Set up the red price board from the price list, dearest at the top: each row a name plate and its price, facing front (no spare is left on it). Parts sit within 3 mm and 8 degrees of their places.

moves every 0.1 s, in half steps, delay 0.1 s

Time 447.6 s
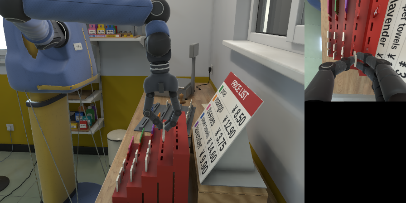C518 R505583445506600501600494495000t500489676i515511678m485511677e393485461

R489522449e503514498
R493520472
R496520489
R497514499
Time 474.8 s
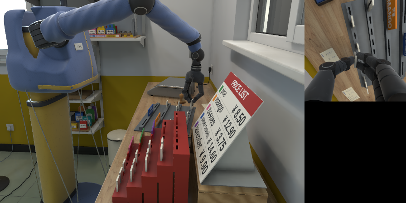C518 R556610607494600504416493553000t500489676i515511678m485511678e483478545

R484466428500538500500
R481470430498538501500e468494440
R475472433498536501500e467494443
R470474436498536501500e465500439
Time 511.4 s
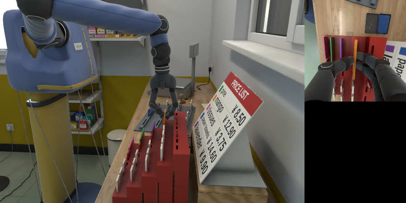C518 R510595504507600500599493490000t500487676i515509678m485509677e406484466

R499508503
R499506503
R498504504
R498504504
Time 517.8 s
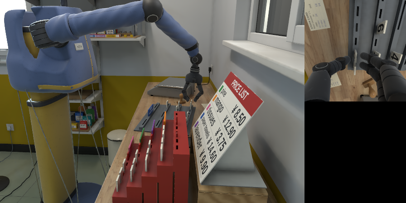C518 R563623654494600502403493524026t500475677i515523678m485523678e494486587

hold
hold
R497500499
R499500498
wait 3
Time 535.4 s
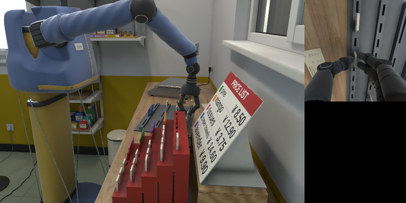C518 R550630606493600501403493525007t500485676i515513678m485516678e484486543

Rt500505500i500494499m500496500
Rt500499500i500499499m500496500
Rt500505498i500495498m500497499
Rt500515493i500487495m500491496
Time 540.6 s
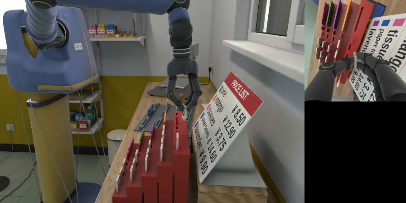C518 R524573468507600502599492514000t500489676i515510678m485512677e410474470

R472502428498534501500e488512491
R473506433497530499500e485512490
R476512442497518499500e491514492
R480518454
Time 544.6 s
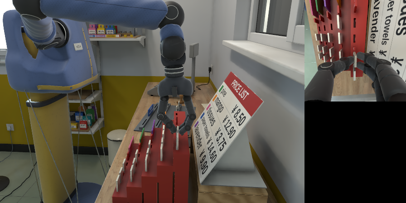C518 R517585447508600500599492487006t500485676i515513679m485515677e404483465

R498460524500494500500t500490500m500508500
R499468554498486501500
R501484582498476501500i500503500
R502496598500468500500e510492506
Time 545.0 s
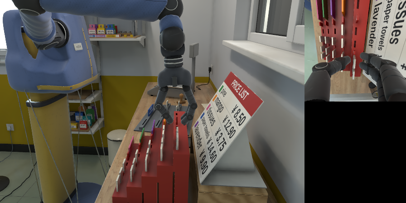C518 R517579454508600500600492494025t500475676i515523678m485523677e403479466

R501500606501464502500
R501502606501462502500
R500504604503462501500
R499506598502464499500e518496508
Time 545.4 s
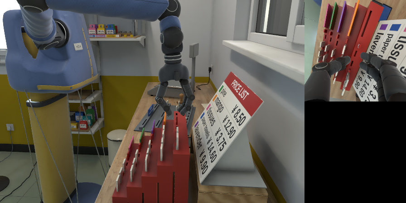C518 R518580476507600501597493521026t500475676i515523678m485523677e405477467

R500508595502464499500e522494510
R501508594503462501500e526494513
R500510592501462502500
R500510588500464500500
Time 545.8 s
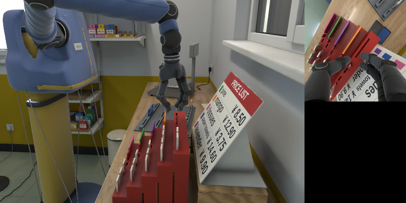C518 R519582496506600504588493547026t500475676i515523678m485523677e409475469

R500512588502464499500
R499512586503462501500e535500517
R500514583501462502500e536496518
R500514583500464500500e537498520
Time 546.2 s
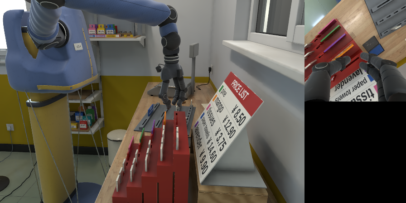C518 R519585515505600505571493570026t500475676i515523678m485523677e415474472

R500516583502464499500e533500518
R499516582502462499500
R500516581502462499500
R500516581500464500500
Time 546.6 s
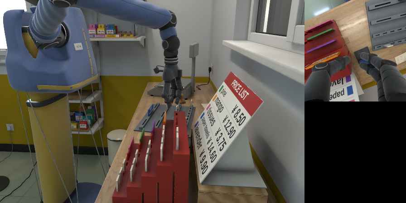C518 R519589532503600506549493587026t500475676i515523678m485523677e423473477

R500516581500464500500e544500528
R500514581502464499500e544496532
R500514581502464499500
R499514579500462500500
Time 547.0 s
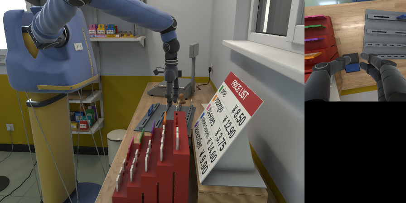C518 R520593549502600507524493597026t500475676i515523678m485523677e433472484

R500514581500462500500
R500514581500464500500e548502539
R499514579502464499500e547500542
R500512581502464499500e546498543
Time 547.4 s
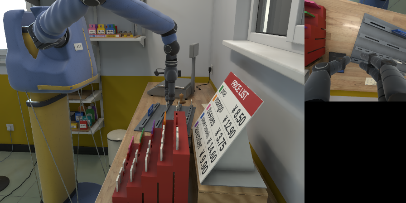C518 R521597566499600507496493600026t500475676i515523678m485523677e444471493

R501510582502464499500
R499512582500462500500
R499512582500462500500
R500512583500464500500e548502555
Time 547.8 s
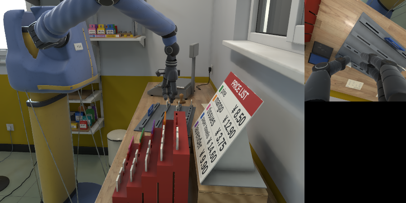C518 R521600583498600506468493594026t500475676i515523678m485523677e454470503

R501512585500464500500e548500560
R502512587502464499500e547502561
R502512587502464499500
R500514588500462500500
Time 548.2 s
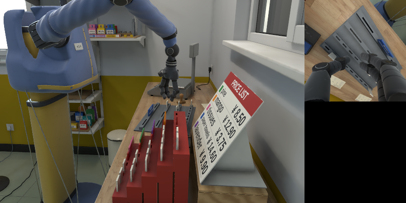C518 R522604601496600506443493582026t500475676i515523678m485523677e465470517

R499516591500462500500
R501516594502464499500e544508576
R502516596502464499500e543506582
R501518597500464500500e543510586
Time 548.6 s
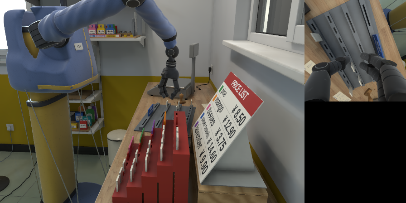C518 R522608621494600504423493563026t500475676i515523678m485523677e475471533

R499520602500464500500e541512592
R501524606502464499500e538516594
R501526606502466499500
R500526599502470499500
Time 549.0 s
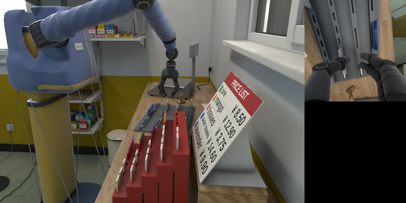C518 R523613643493600503408492540026t500475676i515523678m485523677e484472554

R501524590501476497500
R501524573
R499522558500496500500e515520554
R499520538e511520535
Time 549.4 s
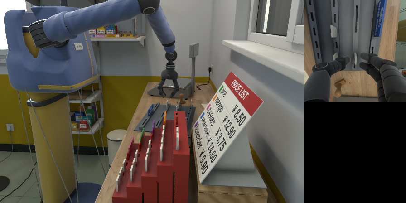C518 R524619661493600502404493526026t500475676i515523678m485523677e490477572

R499518522e508520518
R498512508
R498506504
R498502501
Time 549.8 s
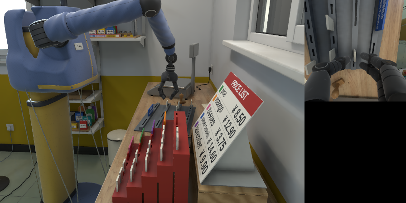C518 R524622665492600502404492526026t500475676i515523678m485523677e491480577

hold
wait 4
R498500501
hold
hold
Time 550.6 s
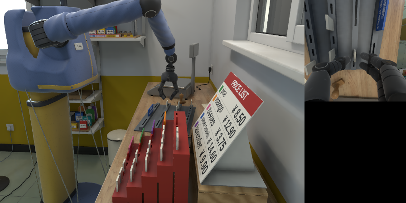C518 R524623664493600502404492526026t500475676i515523678m485523677e491480577

hold
R497508502t500504500i500496500m500497500
R497520502
R498526501t500505500i500496500m500497501
R498524501t500504500i500496500m500497500
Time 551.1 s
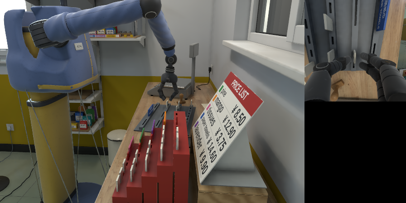C518 R523625664493600502404492526021t500478676i515521678m485521677e492482577

R497518502t500504500i500496500m500496500
R497510502t500504500i500496500m500495500
Rt500504500i500495500
Rt500504500i500496500m500496500
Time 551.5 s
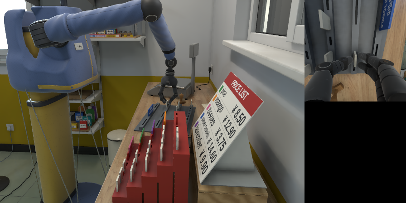C518 R523630664493600502404492526012t500483676i515517678m485517678e493485578

Rt500504500i500495500m500495500
Rt500504500i500495500
Rt500499500i500495500m500495500
Rt500505498i500497499m500497499
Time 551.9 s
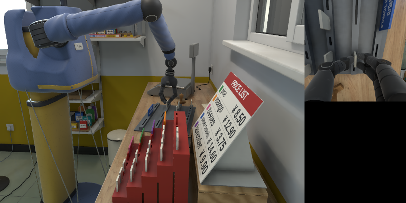C518 R523629664493600502404492526003t500486677i515512678m485513678e493485578

R499498503t500515493i500490495m500490495
R499494503t500525487i500484492m500484492
R498484501t500526486i500482491m500482491
R498476501i500481491m500481492
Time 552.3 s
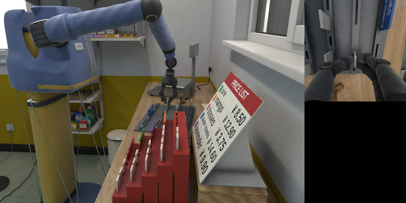C518 R524629664493600502404492526000t500488676i515510678m485511677e493485578

R498468497500502500500m500481491
R497460488500504500500
R497458467500512500500e487472461
R496460442500520500500
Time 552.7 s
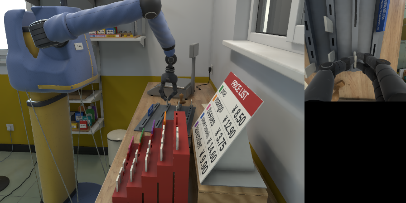C518 R523623663493600502404493527000t500488676i515510678m485511677e491481575

R495462420500528500500
R497460407500534500500
R498464404500536500500e468484405
R495466408498538501500
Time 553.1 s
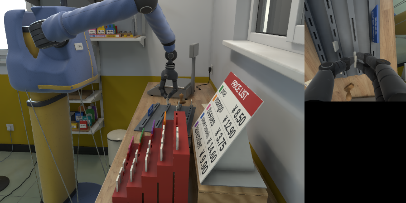C518 R523615646494600504411493546000t500488676i515510678m485511677e486476557

R496468412498538501500
R496470417498536501500
R497472419499536503500e463494424
R496474421499536503500e462490430
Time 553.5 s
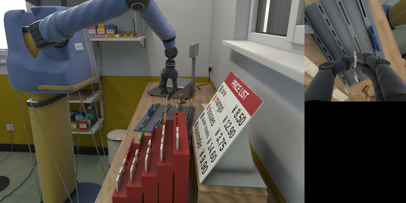C518 R522608626495600505428493569000t500488676i515510678m485511677e478473537

R497474423498536501500
R497476423498538501500
R496476426500538500500
R496478426500536500500
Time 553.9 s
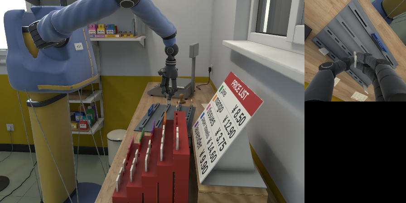C518 R522603609496600507450492586000t500488676i515510678m485511677e469472522

R496478426498536501500e458498443
R496478429498536501500e458498448
R495478431498536501500e457500449
R495480431498538501500e457504449
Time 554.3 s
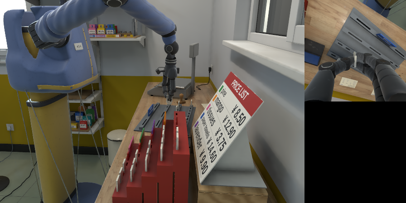C518 R521599592498600508475492597000t500488676i515510678m485511677e459471508

R496478429497538499500e455502450
R496476429499536498500e453502451
R495476431500536500500e453502455
R495476431498538501500e455502459
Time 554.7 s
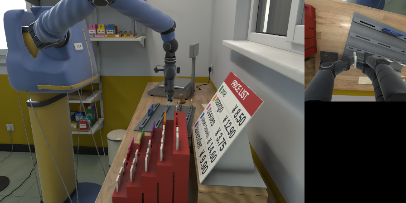C518 R520594576501600507503492600000t500488676i515510678m485511677e449471497

R495474431498536501500e456506461
R495472431500536500500e456504463
R494470430500538500500e451498464
R494470430498538501500
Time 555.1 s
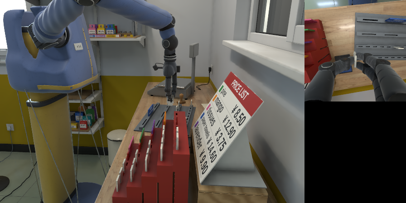C518 R520589560502600507531492595000t500488676i515510678m485511677e438471488

R494470430498536501500
R495470431498536501500
R494470430498536501500
R494470430498536501500e457500474
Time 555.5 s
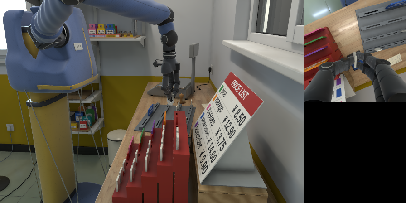C518 R519583544504600507556492583000t500488676i515510678m485511677e428471481

R496470429499538498500t500524487i500480490e459498477
R495470427497538499500
R494472425498536501500
R495474424498536501500e467502482
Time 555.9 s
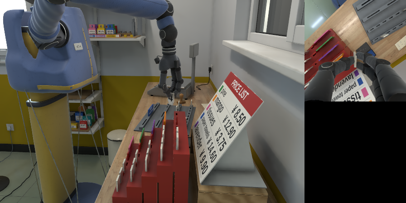C518 R518577527506600505577493564000t500488676i515510678m485511677e418470475

R497474423498538501500e467482491
R497476423498538501500e469478495
R498478420498536501500e474492492
R498482416497536499500e476506486
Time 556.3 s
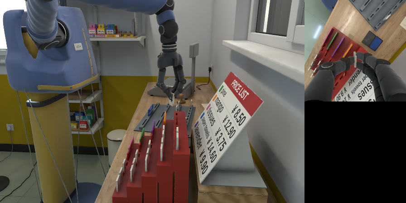C518 R517573510506600504591493540000t500488676i515510678m485511677e410468473

R500486412497538499500e479510487
R501490409500538500500e484514488
R501494407500536500500e490516490
R502500404497534499500e495516491
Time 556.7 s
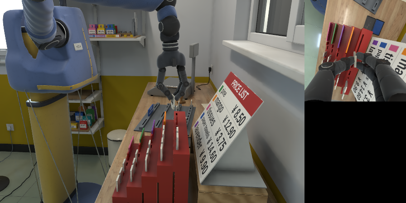C518 R517570487507600502599493509000t500488676i515510678m485511677e404470469

R502510408497530499500e501518495
R504518415497524499500e507520496
R503526433
R503528454
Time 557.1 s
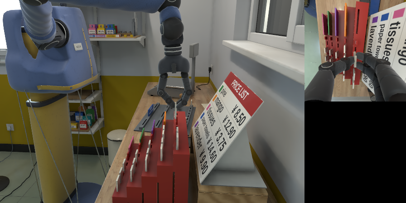C518 R518573469507600501599493490000t500488676i515510678m485511677e404472468

R500528477497500499500
R499522494
R498514501
R498506504
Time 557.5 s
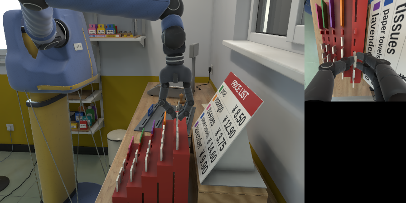C518 R518579462507600500599493489000t500488676i515510678m485511677e405475467

R498500504
hold
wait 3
R498494504
hold
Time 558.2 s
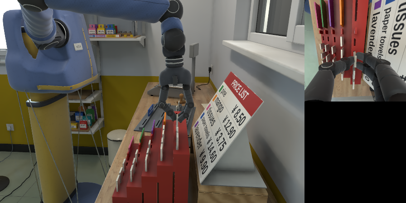C518 R518581462507600499599493489000t500488676i515510678m485511677e405476467

hold
hold
R500498504
R500502504
R499506503
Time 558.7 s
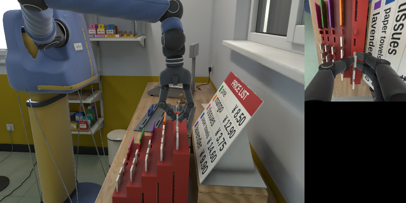C518 R519581462507600499599493489000t500488676i515510678m485511677e405476467

R499506503
R498506504
R498508504
R498508504
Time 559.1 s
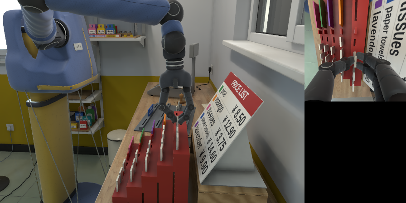C518 R519583462507600499599493489000t500488676i515510678m485511677e405477467

R498508504
R498508504
R498506504
R498504504
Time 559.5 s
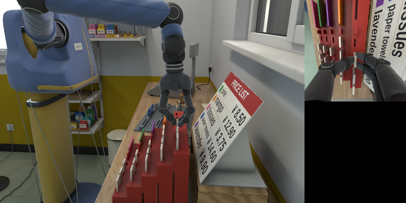C518 R519586462507600499599493489000t500488676i515510678m485511677e405478467

R498504504
Re508502502
hold
R500500504
